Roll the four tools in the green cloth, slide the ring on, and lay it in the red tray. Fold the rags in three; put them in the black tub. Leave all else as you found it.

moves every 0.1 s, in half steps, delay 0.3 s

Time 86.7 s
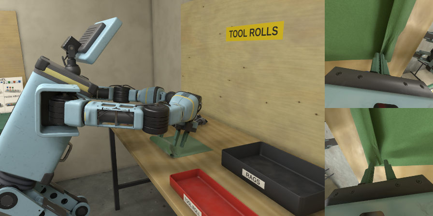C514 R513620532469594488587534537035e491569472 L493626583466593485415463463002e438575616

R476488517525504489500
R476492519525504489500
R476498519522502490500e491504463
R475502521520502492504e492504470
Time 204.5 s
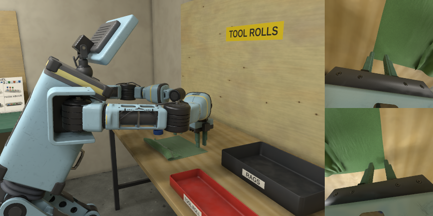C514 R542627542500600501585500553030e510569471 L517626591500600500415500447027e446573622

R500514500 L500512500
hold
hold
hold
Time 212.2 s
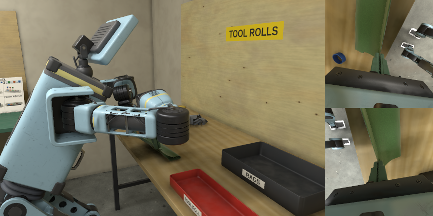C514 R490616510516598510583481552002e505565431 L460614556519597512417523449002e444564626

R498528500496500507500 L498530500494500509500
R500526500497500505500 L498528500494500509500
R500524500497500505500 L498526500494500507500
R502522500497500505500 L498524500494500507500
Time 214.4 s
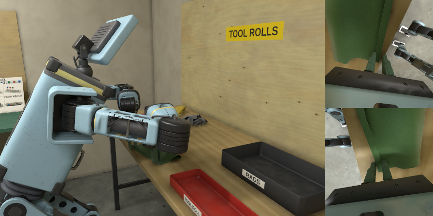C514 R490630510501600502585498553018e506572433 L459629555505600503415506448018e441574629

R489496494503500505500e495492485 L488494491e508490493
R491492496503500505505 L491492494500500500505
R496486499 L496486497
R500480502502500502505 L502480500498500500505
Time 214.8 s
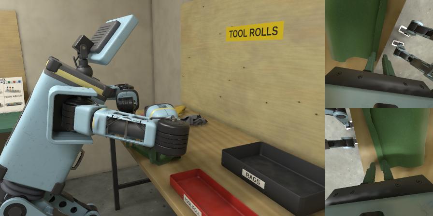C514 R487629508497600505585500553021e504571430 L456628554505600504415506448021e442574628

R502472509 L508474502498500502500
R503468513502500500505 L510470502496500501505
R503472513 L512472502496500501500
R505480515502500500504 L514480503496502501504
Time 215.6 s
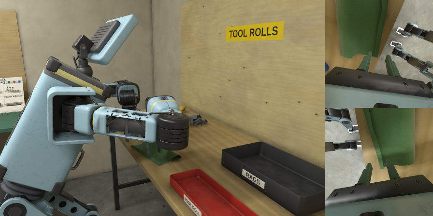C514 R488620512495600508585501553040e506567432 L460620554504600499415503448040e441569630

R521498547 L552498513495500497500
R522500550504500501504 L556498514493500496504
R524500550506500501500 L556500514493500496500
R523500548506500501503e507498536 L554500513495500497503
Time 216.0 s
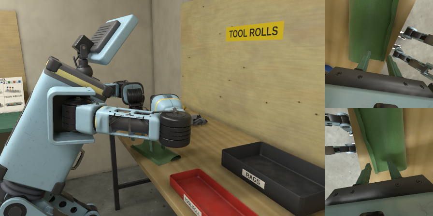C514 R492620521493599509585501553046e508568440 L469619556505600494415501448046e440570631

R520498543504500503500 L549500510495500497500
R517498538504500503503 L541500509493500496503
R512498529 L531500508495500497500
R508500518504500501500 L522500504496500497500
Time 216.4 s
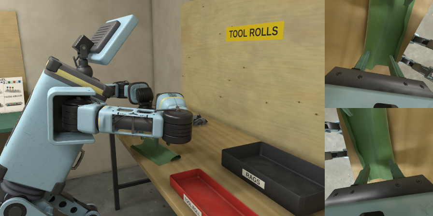C514 R497620531491599512585501553053e509568448 L481619559507599489415500448053e439571631

hold
hold
R500500500 L500498500
hold
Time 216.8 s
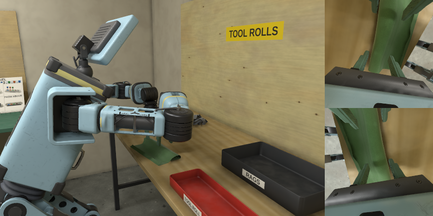C514 R499619536490598515585501553056e510569451 L486619560508599486415500448056e439572631

hold
hold
R500504500 L500504500e497496505
R500506500 L500508500498500500500
R498512500 L500512500
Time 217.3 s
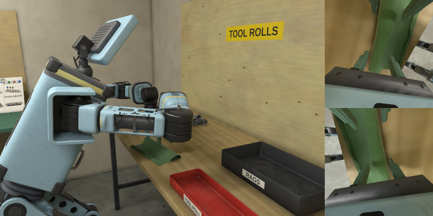C514 R499620536490598515585500553056e510569450 L486619560508599486415500448056e439572631

R498516502 L500516498500500500497
R500520502 L500520498
R502520502 L500522498
R500522500 L500522500
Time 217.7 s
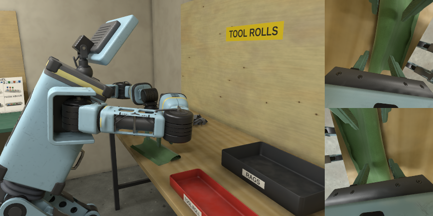C514 R498622536490598515585501553056e510570451 L486621560509599485415500448053e439573632

R498520500 L500520500
R500518500 L500518498
R500516502500500500495 L500516498500500500495
R500514500 L500512500
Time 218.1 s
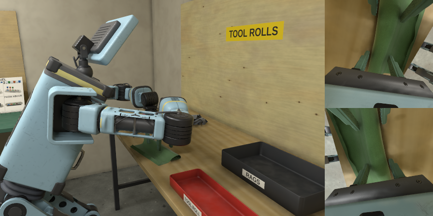C514 R498626536490598515585501553056e509573451 L486626559509599486415500448053e439575631

R500510500500500500496 L500510500500500500491
R500508500 L500508500
R500506500 L500506500
hold
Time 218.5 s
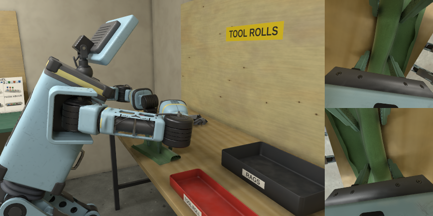C514 R498630536490598515585501553047e509574451 L486629559509599485415500448053e438577631

hold
hold
hold
hold
R500500500500500500497
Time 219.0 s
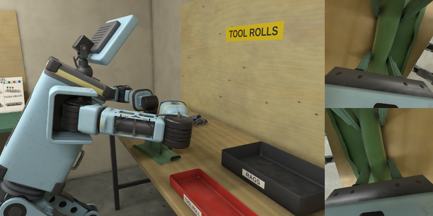C514 R498630536490598515585501553047e509575451 L486630559509599485415500448044e438577631

hold
R500500500500500500497
hold
R500500500500500500497
hold
R500500500500500500497
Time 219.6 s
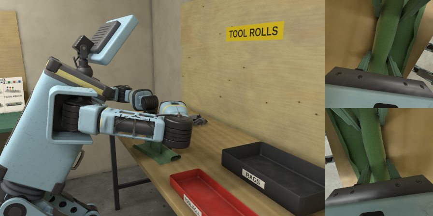C514 R498630536490598515585501553042e509575451 L486630559509599485415500448044e438577631

hold
R500502500500500500497
hold
hold
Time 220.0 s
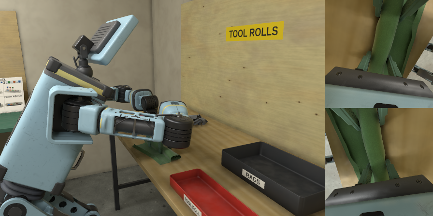C514 R498630536490598515585500553039e509575451 L486630559509599485415500448044e438577631

hold
L500500500500500500497
R500502500500500500497 L500500500500500500509
L500500500500500500497
hold
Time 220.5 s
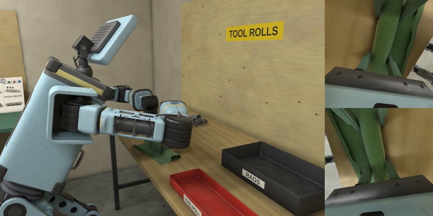C514 R499630536490598515585500553038e509575451 L486630559509599486415500448044e438577631

hold
L500500500500500500497
hold
L500500500500500500497
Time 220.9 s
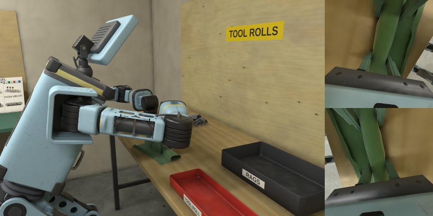C514 R499630536491598515585500553038e509575451 L486630559509599486415500448039e438577631

hold
hold
hold
hold
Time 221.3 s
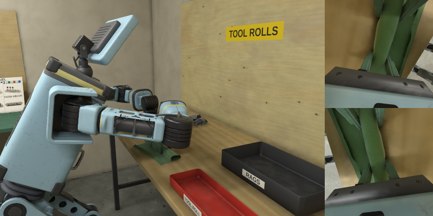C514 R498630536491598515585500553038e509575451 L486629559509599486415500448035e438577631

hold
R500500500497500504500 L500498500497500504500
R500496500494502507500 L500496500497502505500
R500492502494502509500 L502492502494502509500
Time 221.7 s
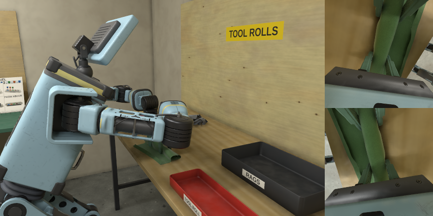C514 R498630536490598515585500553038e509575451 L486629559509599485415500448035e438577631

R500488502494502511497 L500488502494502511500
R500486502494502511497 L501486504493502513497
R500486502491502512497 L504486503491502512496
R501488504490502516497e502490519 L503488505491504514500
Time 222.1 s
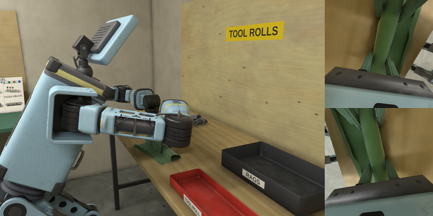C514 R498628536484598511585508552035e510574453 L486628560502598482415493448033e438577631

R501488504490502518497 L503488507490504518497
R501488506490504520500 L505488507488504520500
R500488508487506522497 L506490509487504522497
R502488509487506524500 L506488511487506524500
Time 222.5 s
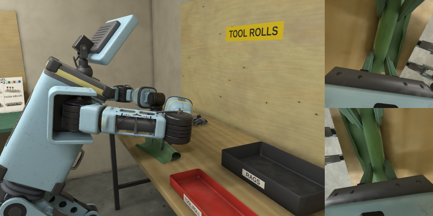C514 R498625537473596505584521549031e510573457 L487625560491596475415479451026e439577630

R502488509487506524497 L506488511487506524497
R501492506487506524500 L506492509489506524500
R501494506487504524497 L506494509489506524497e517500479
R501496506487504522500 L504494509489506522500e517500479
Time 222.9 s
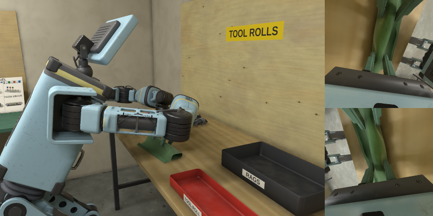C514 R499622539455589497580542542025e510573464 L488622563471589466419458459020e441578627

R501496506487504522497 L504494509489504522497e515504477
R499496506489504522500 L503494507489504522500e518506473
R499496506489504524497 L503496507489504524497
R501496504489504522500 L503496507489504524500
